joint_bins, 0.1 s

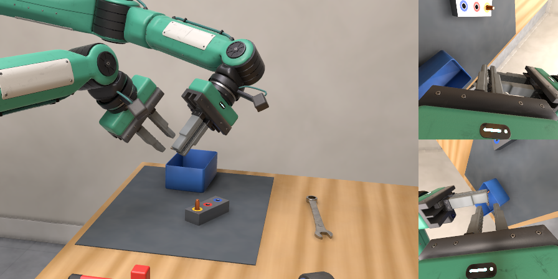R joints 72 25 -82 96 -122 48 111, 666 56 113, 42 57 -70, -41 -57 -71, 22. L joints 80 17 -89 46 129 -89 -10, 700 65 99, -42 -57 -70, -41 -57 71, 5. Torso joints 614. Camera 989 -940 424, -22 93 -28, 97 24 3

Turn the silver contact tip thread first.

127 126 128 125 127 127 127 39 128 128 128 128 128 128 128 0 128
